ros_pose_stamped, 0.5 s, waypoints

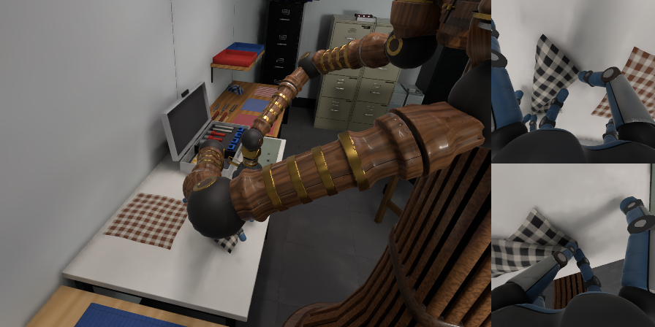R 510 -272 852, 0 0 -100, -94 -34 0, 0, tips 0 -3 181, 115 0 177, -2 15 183, -115 0 177. L 602 -66 894, 0 1 -100, 48 88 1, 36, tips 0 28 179, 146 0 157, 0 -28 179, -143 0 160. Base. Camera 363 699 1640, 14 -84 -53, -98 -20 6
right_pose: {position: {x: 0.5102, y: -0.2721, z: 0.8520}, orientation: {x: 0.818, y: -0.576, z: 0.000, w: 0.000}}
right_gripper: {position: 0.0000}
right_thumb: {thumb_x: 0.0000, thumb_y: -0.0032, thumb_z: 0.1807}
right_index: {index_x: 0.1150, index_y: 0.0000, index_z: 0.1767}
right_middle: {middle_x: -0.0024, middle_y: 0.0147, middle_z: 0.1830}
right_ring: {ring_x: -0.1153, ring_y: 0.0002, ring_z: 0.1772}
left_pose: {position: {x: 0.6018, y: -0.0660, z: 0.8936}, orientation: {x: -0.247, y: -0.969, z: -0.006, w: 0.003}}
left_gripper: {position: 0.0360}
left_thumb: {thumb_x: 0.0000, thumb_y: 0.0281, thumb_z: 0.1792}
left_index: {index_x: 0.1462, index_y: 0.0000, index_z: 0.1572}
left_middle: {middle_x: -0.0002, middle_y: -0.0276, middle_z: 0.1790}
left_ring: {ring_x: -0.1431, ring_y: 0.0000, ring_z: 0.1602}
base: {forward: 0.0000, left: 0.0000, turn_left: 0.000}

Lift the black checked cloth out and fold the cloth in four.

right_pose: {position: {x: 0.5103, y: -0.2720, z: 0.8523}, orientation: {x: 0.818, y: -0.576, z: 0.001, w: 0.001}}
right_thumb: {thumb_x: 0.0000, thumb_y: 0.0213, thumb_z: 0.1657}
right_middle: {middle_x: -0.0001, middle_y: -0.0247, middle_z: 0.1563}
right_ring: {ring_x: -0.1158, ring_y: 0.0002, ring_z: 0.1763}
left_pose: {position: {x: 0.5992, y: -0.0837, z: 0.8838}, orientation: {x: -0.248, y: -0.969, z: -0.001, w: 0.000}}
left_gripper: {position: 0.0358}
left_index: {index_x: 0.1463, index_y: 0.0000, index_z: 0.1571}
left_middle: {middle_x: -0.0002, middle_y: -0.0277, middle_z: 0.1790}
left_ring: {ring_x: -0.1469, ring_y: 0.0000, ring_z: 0.1565}
base: {forward: 0.0000, left: -0.0002, turn_left: 0.000}
